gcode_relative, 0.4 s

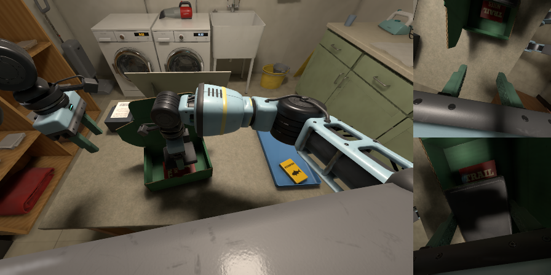R 454 33 111, -1 0 -100, 100 8 -1, 89. L 455 242 247, -1 -14 -99, -100 -8 2, 54. Base. Head -10 52. Camera 151 -13 575, 61 -11 -78, -18 -98 0

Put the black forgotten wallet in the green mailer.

T1 G91 G1 X1.1 Y11.7 Z-56.7 A0.0 B0.0 C0.0 S83.6
